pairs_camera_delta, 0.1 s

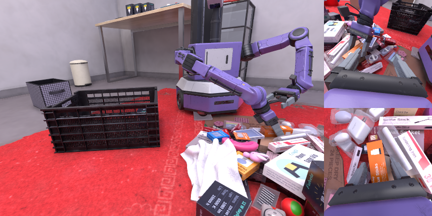R 536 104 748, 61 76 21, -10 34 -93, 66. L 592 -27 837, -86 48 -16, -31 -25 92, 94. Camera 461, -4 -94 -34

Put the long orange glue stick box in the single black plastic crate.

R: position x=+1 y=+3 z=+1 rotation rx=-0.1 ry=+0.1 rz=+0.0 | L: position x=+0 y=+0 z=+0
